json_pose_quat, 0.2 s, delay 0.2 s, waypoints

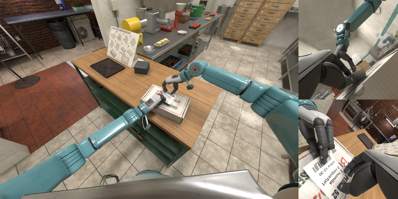R 559 -173 107, 2 1 -100, 57 82 2, 28, tips 15 26 124, 21 68 125, 4 69 125. L 495 -128 99, 48 -68 -56, -32 46 -83, 0, tips 16 -43 123, 16 -53 125, 6 -45 63. Base. Camera 121 -7 557, 65 -6 -76, -9 -100 0
{"right": {"position": [0.559, -0.173, 0.107], "rotation": [0.006, 0.297, 0.955, 0.009], "gripper": 0.028, "thumb": [0.015, 0.026, 0.124], "index": [0.021, 0.068, 0.125], "middle": [0.004, 0.069, 0.125]}, "left": {"position": [0.495, -0.128, 0.099], "rotation": [0.142, -0.265, 0.842, -0.447], "gripper": 0.000, "thumb": [0.016, -0.043, 0.123], "index": [0.016, -0.053, 0.125], "middle": [0.006, -0.045, 0.063]}, "base": [0.000, 0.000, 0.000]}

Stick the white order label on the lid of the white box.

{"right": {"position": [0.554, -0.168, 0.088], "rotation": [0.006, 0.302, 0.953, 0.011], "gripper": 0.027}, "left": {"position": [0.496, -0.128, 0.099], "rotation": [0.142, -0.269, 0.842, -0.446], "thumb": [0.016, -0.052, 0.120], "index": [0.018, -0.042, 0.120]}}
